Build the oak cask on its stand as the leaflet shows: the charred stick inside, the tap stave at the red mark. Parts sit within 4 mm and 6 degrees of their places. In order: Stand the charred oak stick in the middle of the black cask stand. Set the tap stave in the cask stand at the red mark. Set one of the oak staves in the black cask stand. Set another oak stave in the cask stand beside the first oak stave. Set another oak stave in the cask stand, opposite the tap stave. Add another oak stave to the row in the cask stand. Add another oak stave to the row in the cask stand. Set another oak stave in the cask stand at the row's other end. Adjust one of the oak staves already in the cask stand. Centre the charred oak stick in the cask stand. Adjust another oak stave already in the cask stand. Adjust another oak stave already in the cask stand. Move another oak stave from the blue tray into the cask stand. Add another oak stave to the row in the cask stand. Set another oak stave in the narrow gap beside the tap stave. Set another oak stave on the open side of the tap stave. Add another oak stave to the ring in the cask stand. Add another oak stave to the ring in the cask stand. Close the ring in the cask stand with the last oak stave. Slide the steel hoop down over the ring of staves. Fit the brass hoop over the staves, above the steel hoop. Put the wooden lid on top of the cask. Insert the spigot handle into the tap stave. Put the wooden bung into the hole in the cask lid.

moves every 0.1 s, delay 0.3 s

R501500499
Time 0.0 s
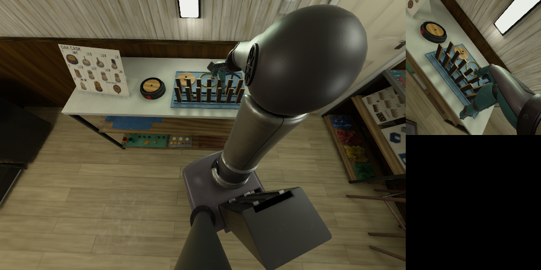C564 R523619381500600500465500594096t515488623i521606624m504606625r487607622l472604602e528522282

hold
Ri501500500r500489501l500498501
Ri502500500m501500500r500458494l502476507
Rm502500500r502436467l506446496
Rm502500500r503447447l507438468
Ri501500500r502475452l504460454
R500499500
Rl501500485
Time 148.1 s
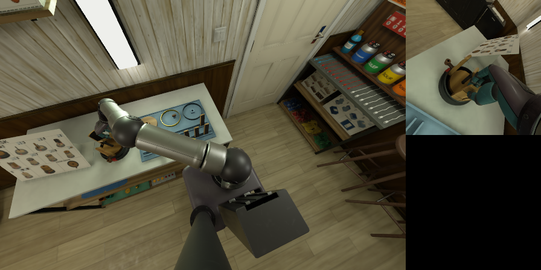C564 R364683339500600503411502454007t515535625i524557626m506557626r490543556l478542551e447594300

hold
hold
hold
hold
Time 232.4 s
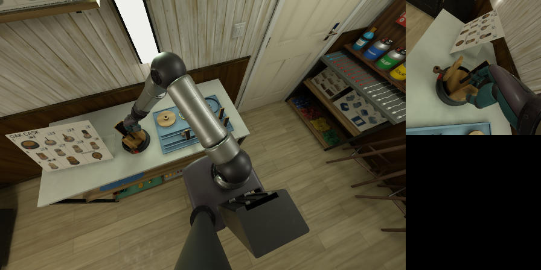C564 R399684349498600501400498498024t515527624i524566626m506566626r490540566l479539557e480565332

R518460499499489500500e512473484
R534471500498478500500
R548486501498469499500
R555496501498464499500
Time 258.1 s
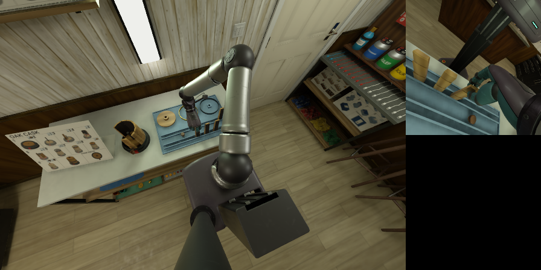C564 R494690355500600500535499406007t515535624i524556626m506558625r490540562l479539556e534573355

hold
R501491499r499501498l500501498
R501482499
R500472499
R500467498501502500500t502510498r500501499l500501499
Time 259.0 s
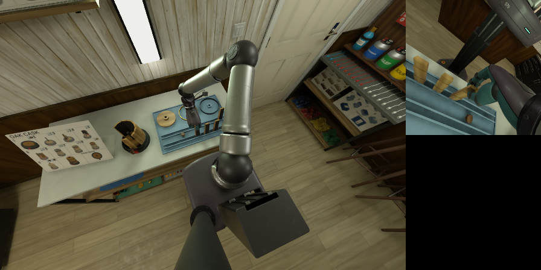C564 R494682355500600500534500406007t515535624i525556626m507558625r490541557l479541552e535568352

R477466477502536500500
R472472481501538500500
R467478486500539501500
R463483490500539501500
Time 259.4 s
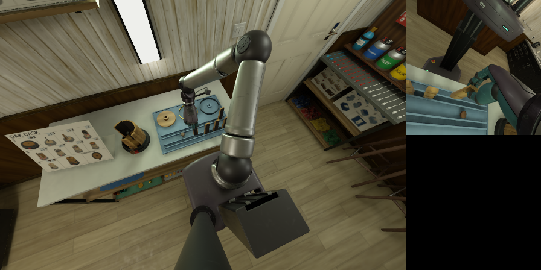C564 R490670350500600502509502400007t515535625i525556626m507558625r490543556l478542551e540557345

R461485492500539501500
R461486493500539501500
R460486493500539501500
R461486493500539501500
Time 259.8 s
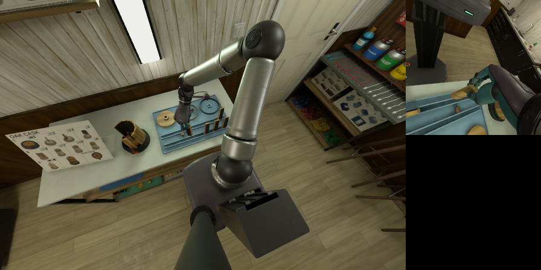C564 R480662344501600503465504406007t515535625i525556626m507558625r490543556l478542551e541550338

R461486493500539501500
R461486493500539501500
R461486492500538501500
R460486492500538501500
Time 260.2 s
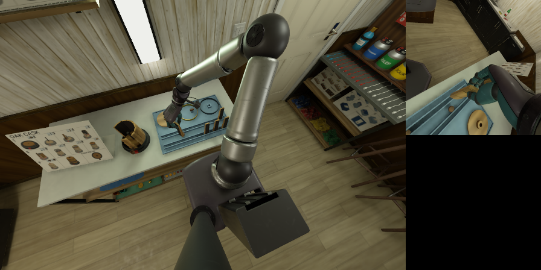C564 R466657342503600502428504431007t515535625i525556626m507558625r490543556l478542551e539544333

R460486493501539501500
R461486493501539501500
R463487493501537501500
R465487493500535501500
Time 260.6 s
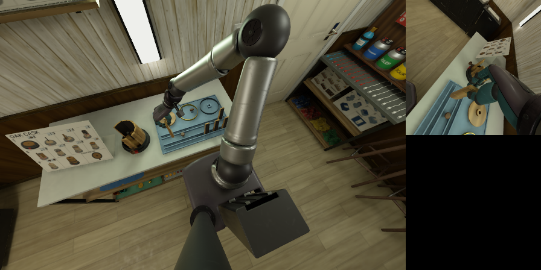C564 R453652340503600501405503469007t515535625i525556626m507558625r490543556l478542551e533538326

R469488494500531501500
R474489495501526501500e462488457
R478490495501522500500e466492460
R481491496501520500500e468495460
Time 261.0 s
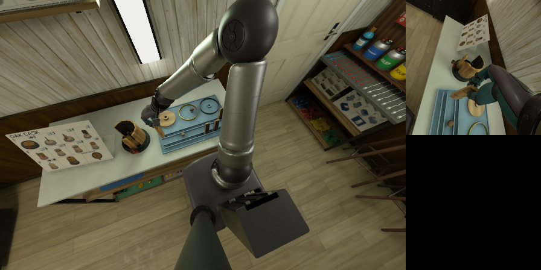C564 R440649338503600499401504513007t515535625i525556626m507558625r490543556l478542551e521531314

R482491496500519500500
R482491496500519501500
R482492495500519501500
R481492496501519500500
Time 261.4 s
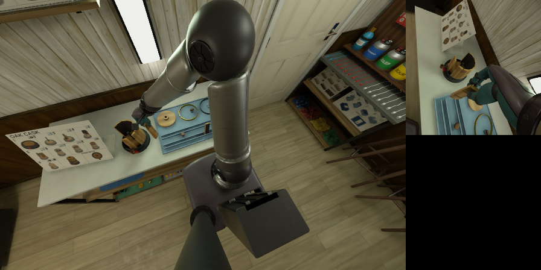C564 R431646336503600499408504540007t515535625i525556626m507558625r490543556l478542551e509528300

R481492496501520500500e468508454
R480491496501520500500
R483492496501517500500
R487493497501513500500
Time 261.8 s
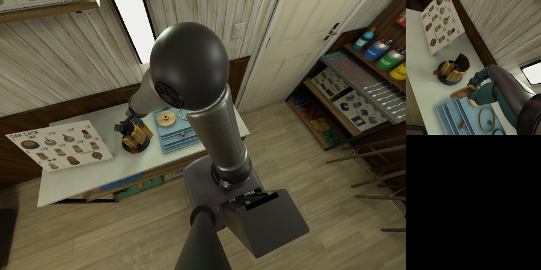C564 R425643335502600497420503559007t515535625i525556626m507558625r490543556l478542551e498528286

R493495498501508500500t503510497m499497499
hold
hold
hold
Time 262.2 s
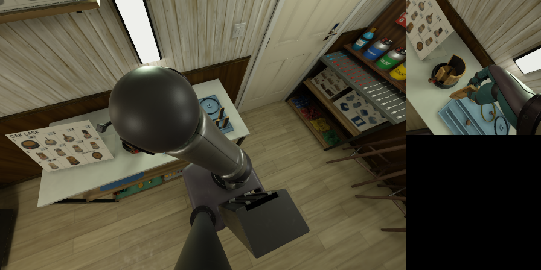C564 R419641334502600498433503575007t515535625i525556626m507558625r490543556l478542551e490531273

hold
R494500497500501501500
R485500495
R472499491500503501500
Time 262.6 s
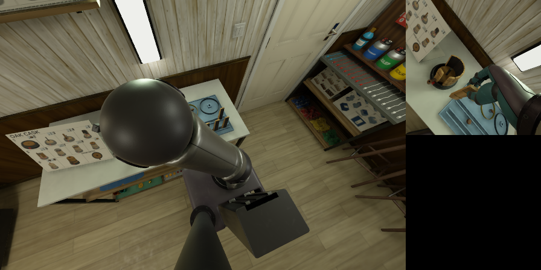C564 R418640334502600498436503577007t516535625i525556626m506558625r490543556l478542551e489532270

R463501489500503500500
R458510487500504501500
R461522488501504501500
R475538489503503503500
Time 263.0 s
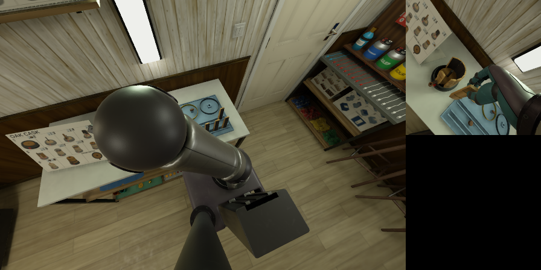C564 R413641333501600498437502578007t516535625i525556626m506558625r490543556l478542551e485534269

R490550491506501505500
R502556493508500508500
R505555494509500508500
R503548498507500506500
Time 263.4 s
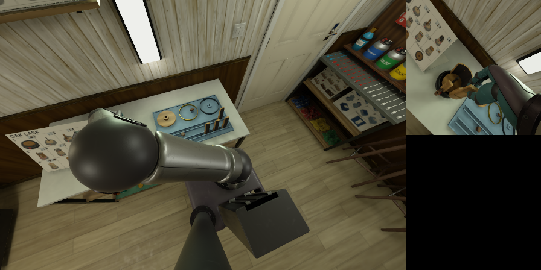C564 R400647329501600499441501580007t516535625i525556626m506558625r490543556l478542551e474543264

R499539503
R497529506
R497520506
hold
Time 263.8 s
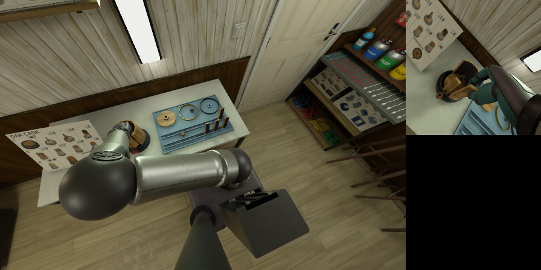C564 R400666328493599508441489580007t516535625i525556626m506558625r490543556l478542551e464556255

R500504501t501510497i498493498
hold
hold
hold
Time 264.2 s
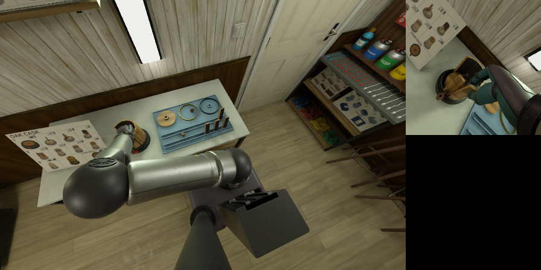C564 R399674329492599509441488580007t516535625i525556626m506558625r490543556l478542551e459562255

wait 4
R502498500
hold
hold
hold
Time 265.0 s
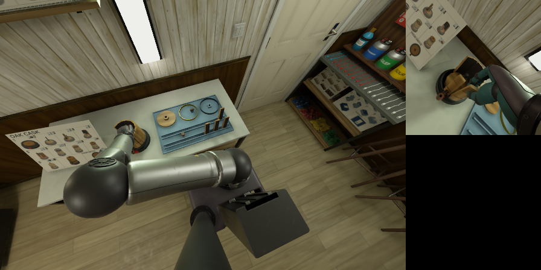C564 R398674330492599509441488580007t515535625i524556626m506558625r490543556l478542551e458563256

R501501501501501501500
R500503503502501502500
R498505505502501503500
R496505506
R497505505
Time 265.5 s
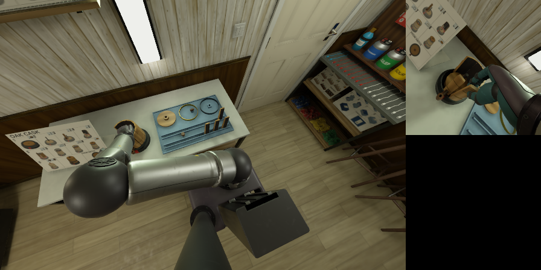C564 R398674330492599510441487580007t515535625i524556626m506558625r490543556l478542551e458563255

R498505503
R500506501
R501506500
R502505499
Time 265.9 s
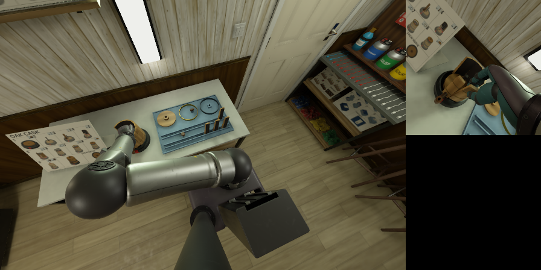C564 R397676332489599511442485580007t515535625i524556626m506558625r490543556l478542551e457566255

R503503499
R504502497
R504501496
R504501496
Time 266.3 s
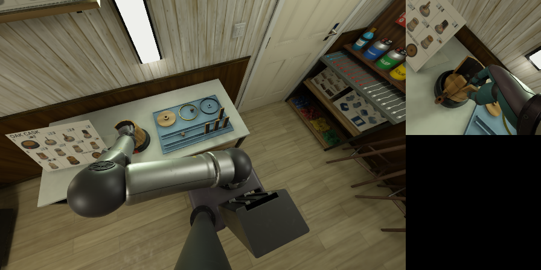C564 R397678332489599511443485580007t515535625i524556626m506558625r490543556l478542551e455568255

R503502497
R501504501498500498500
R497506505496500496500
R493507510494500495500
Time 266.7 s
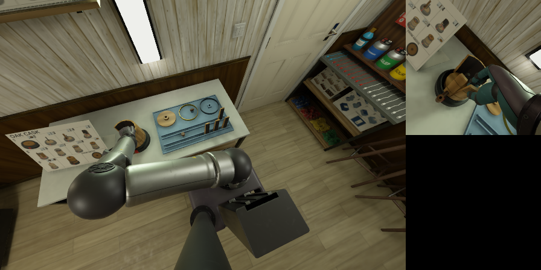C564 R398679331489599511443485580007t515535625i524556626m506558625r490543556l478542551e455568254

R491507512493500494500
R492506511493500495500
R494505508495500496500
R497504505497500498500
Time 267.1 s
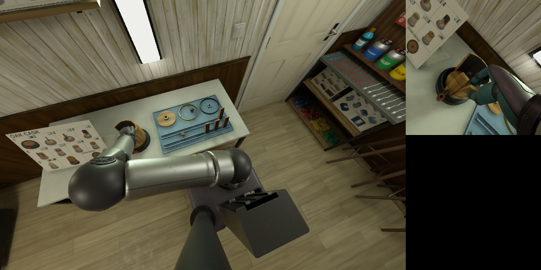C564 R397681332493599508442489581007t515535625i524556626m506558625r490543556l478542551e454568259

R499503502
hold
Ri498492497m501497499
hold
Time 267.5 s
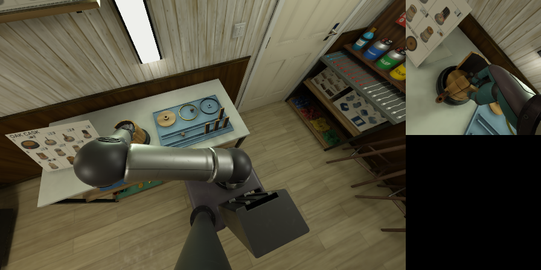C564 R394684335498600502442498581007t515535625i524556626m506558625r490543556l478542551e453567269

hold
R502500499t501505499i499496499m500498500
Rt500501500i500501500m499500500
Rt500498500i500503500m499502500
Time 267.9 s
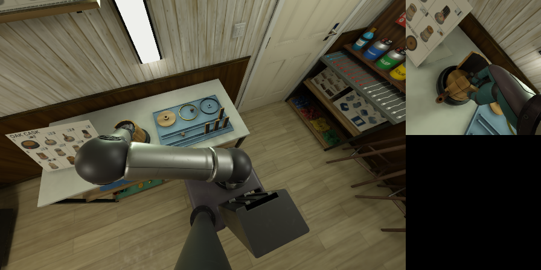C564 R394684335498600501442498581007t515535625i524556626m507558625r490543556l478542551e453567269

Rt500496500i500504500m499505500
R501500500t500491499i500512499m500510499r500499502l500499501
Rt500493499i500509499m500507499r500500504l501497503
Rt500496500i500506500m500503500r500499504l500498505
Ri499500500r500497504
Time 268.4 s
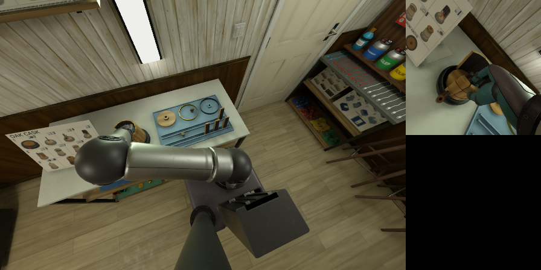C564 R394684335498600501442498581011t515533625i524559626m506560626r490543556l478542551e453568269

Rt500501500r500497504l500500502
Rr500499505l501500502
hold
Rr500500502
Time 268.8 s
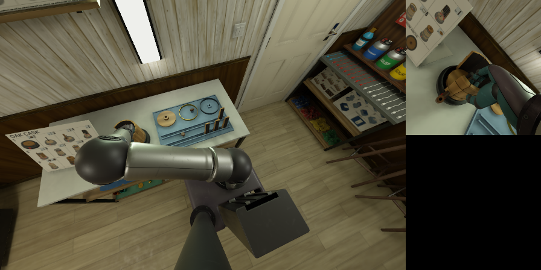C564 R394685335498600501442498581025t515527625i524567626m506566625r490541561l478539555e453568269

Rr500500501l500500502
hold
R501497499l500500502
R501490499
R501479499
R502464500
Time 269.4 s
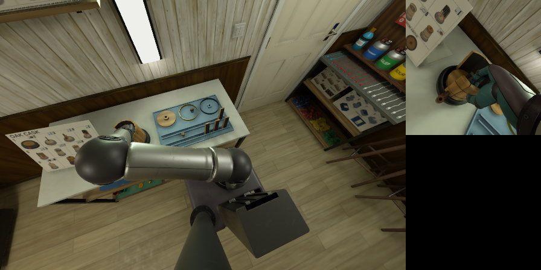C564 R394685335498600501442498581023t515528624i523566626m506566626r490540566l479539558e453568269

R504455500500502500500
R516459503500512500500
R530471505500523499500
R541486508500533499500
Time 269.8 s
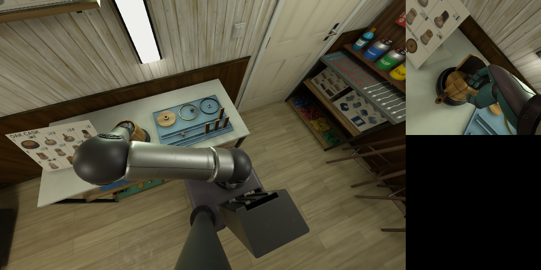C564 R394679335498600501442498581023t515528624i523566626m506566626r490540566l479539559e455564269

R546495509500538500500
R549500510500540500500
R550501511500541500500
R550502511500541499500
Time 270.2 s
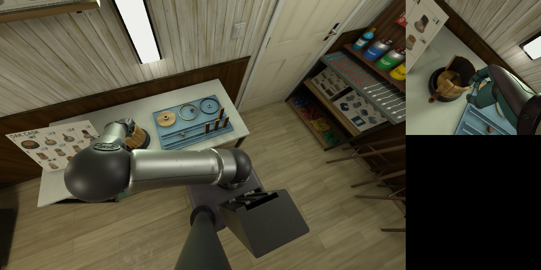C564 R401668337499600501460498592023t515528624i523566626m506566626r490540566l479539559e459560260

R550502511500541499500
R549503511500541499500
R550503511500541499500
R550503512500541499500
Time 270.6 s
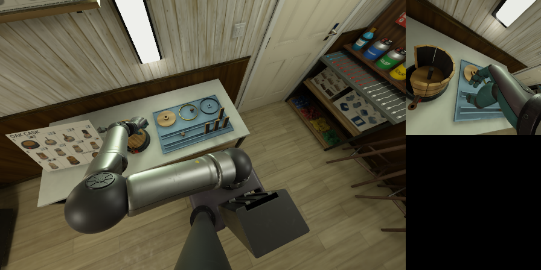C564 R418668341499600501506499600023t515528624i523566626m506566626r490540566l479539559e458567249

R550503512500541500500
R550503511500541500500
R550502511500540500500
R550502510500540499500
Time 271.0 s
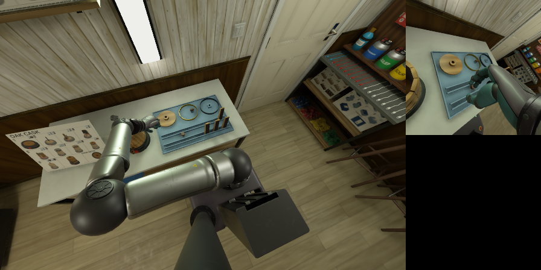C564 R434669344500600501551499586023t515528624i523566626m506566626r490540566l479539559e455574248

R550502511499540500500
R549502511499541500500
R550503511499541500500e489512538
R550502511500540500500e491512540
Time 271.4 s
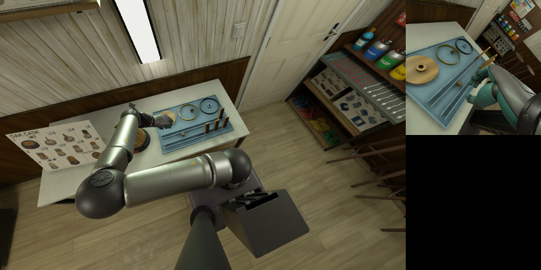C564 R450670348500600501585499553023t515528624i523566626m506566626r490540566l479539559e451578255

R549502510500540500500
R549502510500540500500
R550502510499540500500
R550502511499540500500
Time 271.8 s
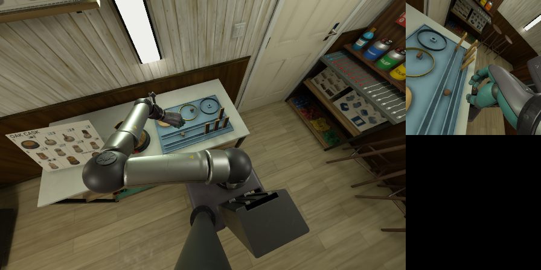C564 R467671352501600501600499508023t515528624i523566626m506566626r490540566l479539559e447581267

R550502511500540500500
R549502510500540500500
R550502510500540500500e512509558
R549502510500539500500e516509559
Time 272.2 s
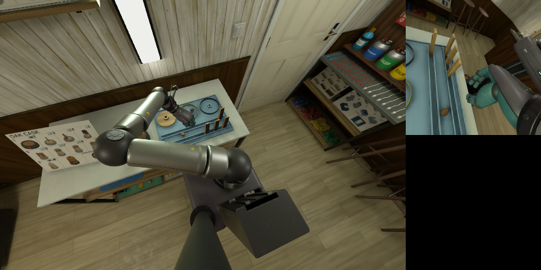C564 R483672355501600500592499461023t515528624i523566626m506566626r490540566l479539559e446583284

R547504510500537501500e518510556
R539509508500532501500
R531515505500525501500
R519518503500515500500
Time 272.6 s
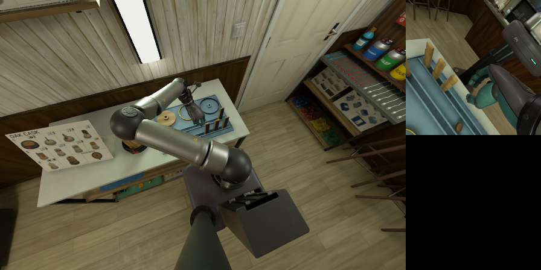C564 R499673359501600500565499424023t515528624i523566626m506566626r490540566l479539559e450585303

R510517501
R504511500
hold
hold
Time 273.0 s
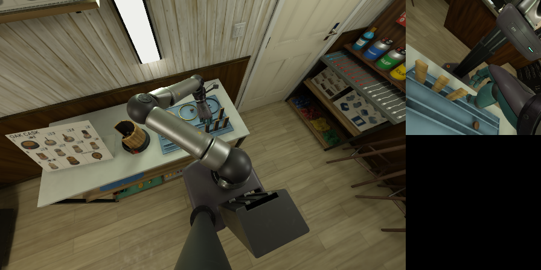C564 R510677361500600500537500407023t515528624i523566626m506566626r490540566l479539559e455589318

hold
hold
R501506500501501500500
R501513500501502501500
R501519500
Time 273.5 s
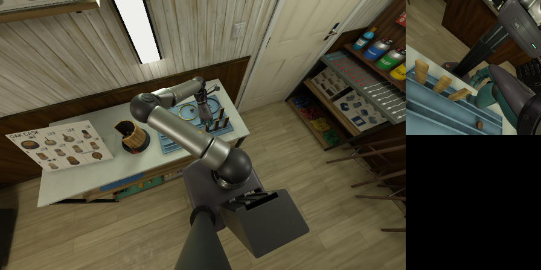C564 R511680361500600500536500407023t515528624i523566626m506566626r490540566l479539559e456591319

R502522500t500505500i500494500m500494500
R501520499
R501515499i500494500m500494500
R501509499t500504500i500494499m500494499
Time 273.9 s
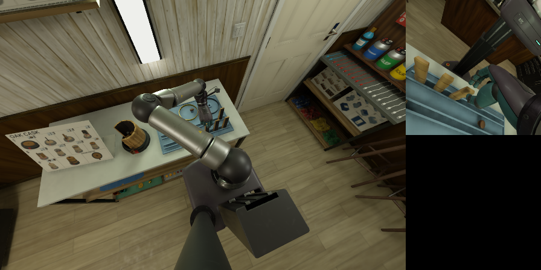C564 R511685362500600500534500406023t515528624i523566626m506566626r490540566l479539559e456593320

Rt500504500i500494500m500494500
Rt500504500i500494500m500495500
Rt500501500i500500499m500500499
Rt501506498i500499498m500499498r500500499l500500499
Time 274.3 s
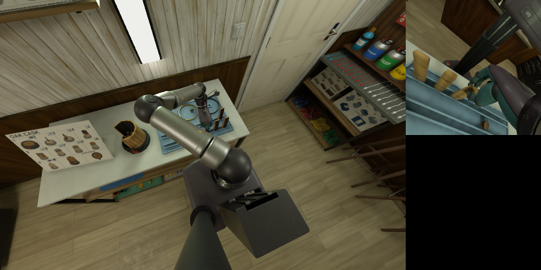C564 R511690362500600500534500406010t515533624i523558625m506558625r490540566l479539559e456596322

Rt501509497i499498498m500498498r500500497l501500497
hold
Ri499496499m500495499r500500497
Rm500495498r500500497l500500498
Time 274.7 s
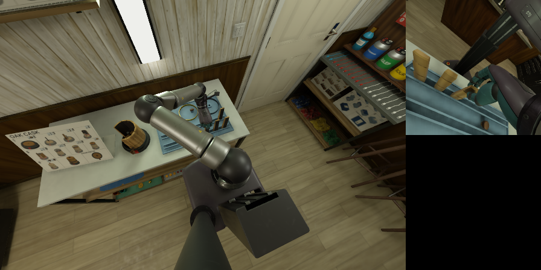C564 R511690362500600500534501406008t515534624i524557625m506557625r490540565l479539559e456596322

Rl500500498
Rm500496498r500500497l500500498
Rr500500497l501501498
hold
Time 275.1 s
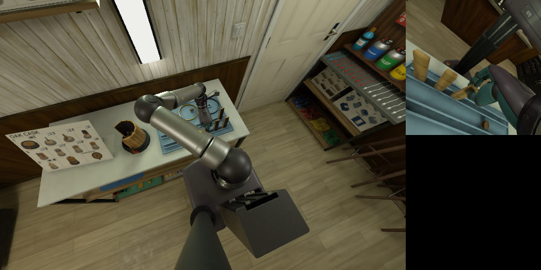C564 R511690362500600500534501406007t515535624i523557625m506557625r490540562l479539556e456596322

Rr500501498l500501498
R501494500
R501486500e499496497
R501476499r499501499l500501499
R501469498500499500500
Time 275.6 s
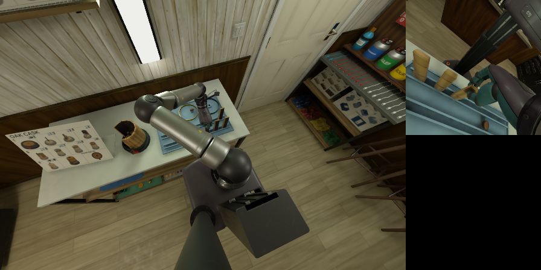C564 R511690362500600500534501406007t515534624i523557625m507556625r491540558l479540553e456596322

R497464493500494500500
R491462486501486500500r500502499
R482461479501476500500e482472446
R474461473501467500500e481470430
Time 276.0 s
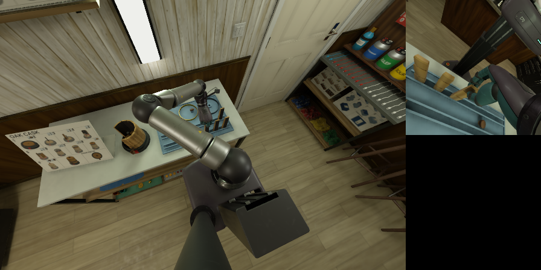C564 R511683362500600501534501406007t515534624i523557625m507556625r490541557l478541552e456592320

R466463473501462501500e485471423
R458469477501460501500
R452475482500460500500
R447480486500460500500
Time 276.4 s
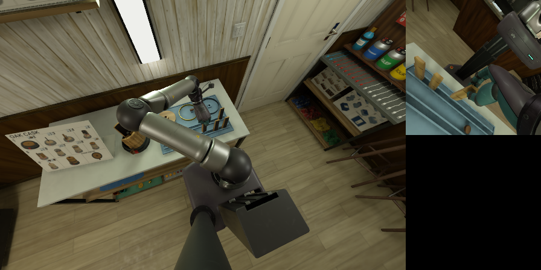C564 R505670356499600502555502417007t515534624i523557625m507556625r490543556l478541552e451583305

R444483488500460500500
R442484488500460500500
R442484488500460500500e509491448
R442483488500460500500
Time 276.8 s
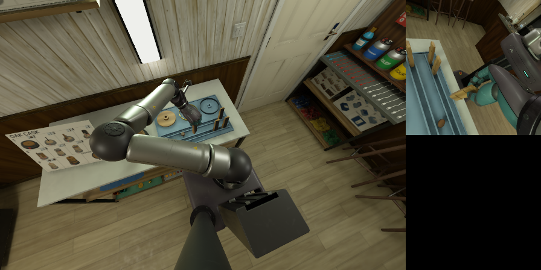C564 R490661349498600501587503451007t515534624i523557625m507556625r490543556l478541552e449574280

R443483489500460500500
R443483488500460500500
R443484488500460501500
R443484488500460501500
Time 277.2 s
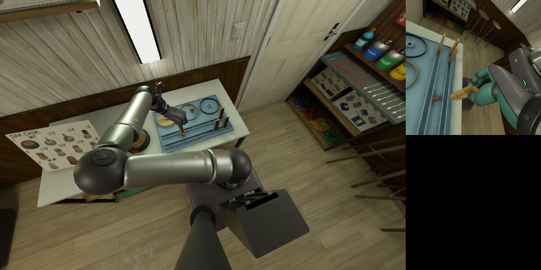C564 R470656346497600500600503496007t515534624i523557625m507556625r490543556l478541551e452570262

R442483488500460501500
R442483489500460500500
R443483489500460500500e512491484
R445484489500461500500
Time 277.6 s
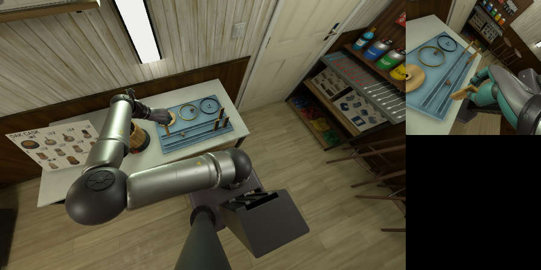C564 R450650342498600498591503542007t515534624i523557625m507556625r490543556l478541551e457566252

R449485489500464501500
R456487491501469501500
R466489493500475501500
R476492495500482501500
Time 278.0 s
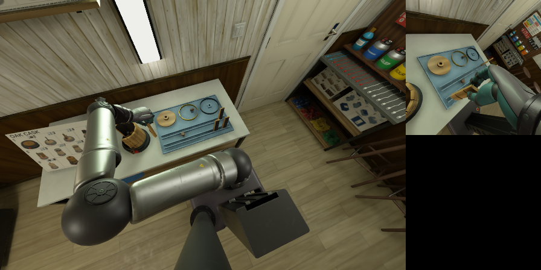C564 R430645339499600497562503579007t515534624i523557625m507556625r490543556l478541551e462563246

R485494497500489501500
R493497498
hold
R501499499500499500500
